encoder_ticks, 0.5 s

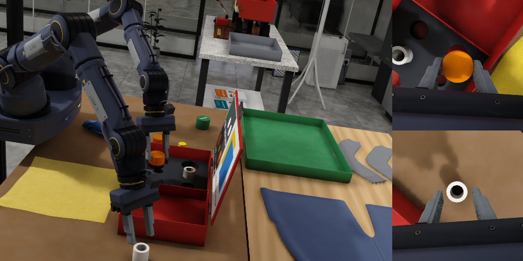R joints 29 49 -21 69 1 31 -1, 527 -603 897, 26 -22 -94, -65 -76 0, 45. L joints -36 73 9 63 -27 40 -2, 510 -240 929, 18 -29 -94, -86 -51 0, 47. Torso joints 587. Base. Camera 629 -1510 1573, -1 92 -39, 99 7 13
2373,2605,1811,2829,2057,2397,2038,45,1636,2884,2151,2765,1741,2507,2021,47,587,0,0,2048

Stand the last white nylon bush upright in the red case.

2386,2646,1818,2814,2062,2370,2038,64,1641,2949,2140,2732,1736,2470,2019,37,587,0,0,2048
